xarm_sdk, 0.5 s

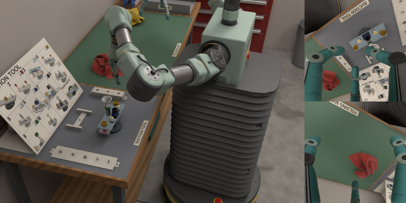R 410 -191 1058, 0 0 -100, 0 100 0, 142, tips 0 -82 147, 71 41 147, -71 41 147. L 349 353 1033, 0 1 -100, -10 100 1, 50, tips 0 33 147, 29 -16 146, -29 -17 147. Base. Camera -156 1327 1784, 28 -73 -63, -93 -36 0
right.set_servo_cartesian([409.8, -191.0, 1058.5, -180.0, -0.1, -180.0])
right.set_gripper_position(850)
right.move_thumb(0.0, -81.8, 146.7)
right.move_index(70.7, 40.8, 146.7)
right.move_middle(-70.7, 40.8, 146.7)
left.set_servo_cartesian([349.1, 352.6, 1033.0, 179.3, -0.2, -174.5])
left.set_gripper_position(299)
left.move_thumb(0.0, 33.0, 146.6)
left.move_index(28.6, -16.4, 146.4)
left.move_middle(-28.6, -16.6, 146.8)
base.move(0.0, 0.0, 0.0)

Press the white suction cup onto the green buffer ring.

finish()
